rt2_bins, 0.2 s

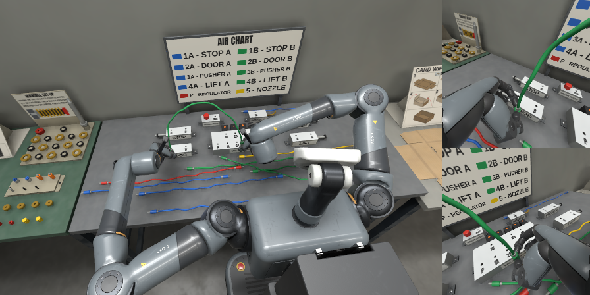R 443 84 111, 40 55 -73, 68 -72 -16, 0, tips 14 35 107, 25 57 110, 6 45 63, -14 43 56. L 449 370 112, 35 -58 -73, -74 -66 16, 2, tips 17 -33 108, 25 -57 109, 6 -46 63, -14 -43 56. Base. Camera -168 231 854, 63 -6 -77, -14 -99 -3

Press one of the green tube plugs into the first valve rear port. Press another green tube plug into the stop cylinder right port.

0 130 128 128 128 128 128 255 128 128 128 128 128 128 128 128 128 128 128 128 131 128 128 128 128 128 255 128 128 128 128 128 128 128 128 128 128 128 128 128 128 128
